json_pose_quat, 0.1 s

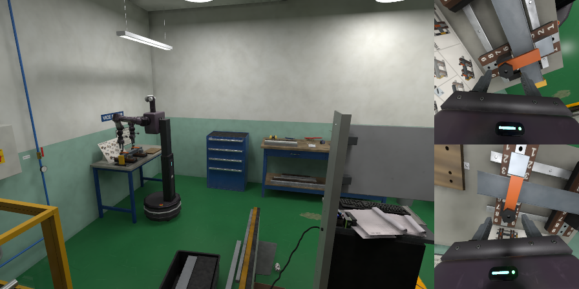R 462 -111 213, 0 -1 -100, -27 96 -1, 65. L 466 156 207, 0 -1 -100, -86 50 -1, 65. Base. Camera -1500 2828 1052, 23 -94 -25, -97 -24 0
{"right": {"position": [0.462, -0.111, 0.213], "rotation": [0.001, -0.139, 0.990, -0.007], "gripper": 0.065}, "left": {"position": [0.466, 0.156, 0.207], "rotation": [0.000, -0.498, 0.867, -0.004], "gripper": 0.065}, "base": [0.000, 0.000, 0.000]}

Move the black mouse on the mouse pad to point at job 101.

{"right": {"position": [0.461, -0.122, 0.227], "rotation": [0.000, -0.244, 0.969, -0.031], "gripper": 0.075}, "left": {"position": [0.465, 0.162, 0.218], "rotation": [0.000, -0.554, 0.832, -0.021], "gripper": 0.076}}
